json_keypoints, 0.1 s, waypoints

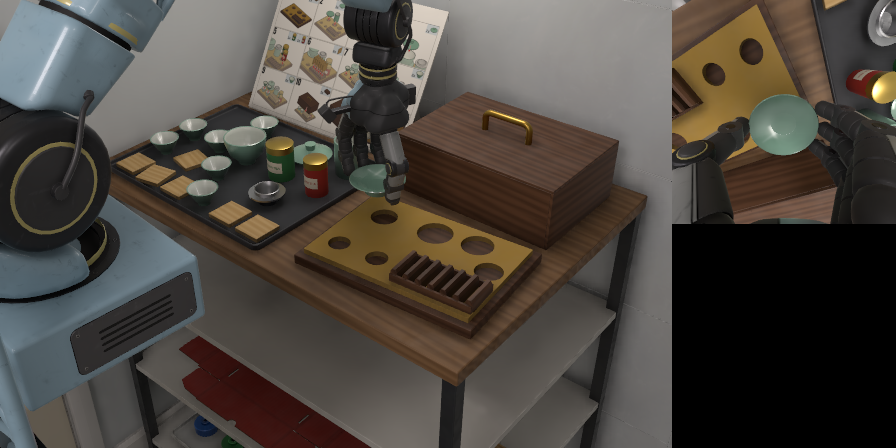R 686 127 106, 1 2 -100, 35 94 3, 91, tips 0 -58 176, 30 49 178, 0 56 178, -30 49 178. Base. Camera -198 -745 838, 56 62 -56, 73 -68 -3
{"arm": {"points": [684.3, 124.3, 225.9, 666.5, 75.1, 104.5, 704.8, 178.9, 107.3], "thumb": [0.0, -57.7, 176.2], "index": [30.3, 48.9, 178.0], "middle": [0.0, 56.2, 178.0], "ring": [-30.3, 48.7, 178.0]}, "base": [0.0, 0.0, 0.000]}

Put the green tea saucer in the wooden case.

{"arm": {"points": [682.8, 106.5, 187.7, 667.2, 64.0, 66.6, 700.5, 154.5, 68.9], "thumb": [0.0, -50.9, 176.2], "index": [30.3, 47.9, 177.9], "middle": [0.0, 48.1, 177.9], "ring": [-30.3, 47.9, 177.9]}, "base": [0.7, 0.0, 0.000]}
